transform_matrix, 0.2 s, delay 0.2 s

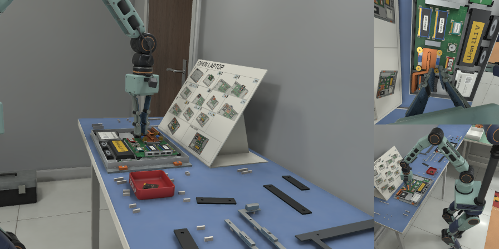R 519 -70 43, 1 0 -100, -100 -9 -1, 14. Base. Camera -89 -987 329, 65 73 -23, 76 -65 7
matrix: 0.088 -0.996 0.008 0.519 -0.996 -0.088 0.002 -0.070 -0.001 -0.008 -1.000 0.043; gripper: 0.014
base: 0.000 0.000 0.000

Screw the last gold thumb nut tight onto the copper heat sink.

matrix: -0.311 -0.950 0.007 0.520 -0.950 0.311 -0.001 -0.070 -0.001 -0.007 -1.000 0.043; gripper: 0.029
